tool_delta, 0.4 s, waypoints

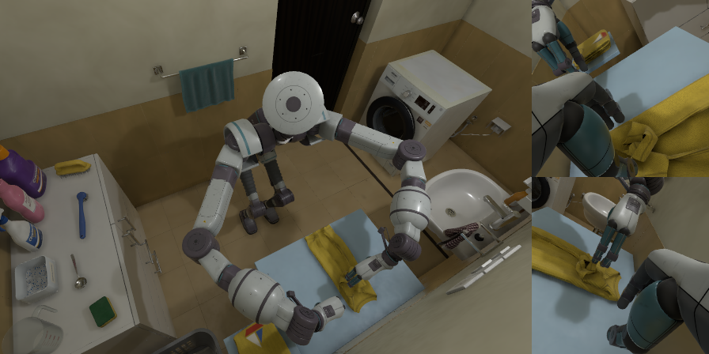R 308 1128 177, 17 98 7, 93 -18 32, 16, tips 21 32 153, 23 83 155, 9 54 93. L 464 1163 321, -2 100 0, 85 2 52, 59, tips 22 -18 153, 30 -98 155, 6 -97 154. Base. Camera 2055, 5 82 57, 100 -6 0

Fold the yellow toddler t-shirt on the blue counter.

R500500500500500500499t500500500i500500500m500500500 L502497500498500501498t499499500i500501500m500500500
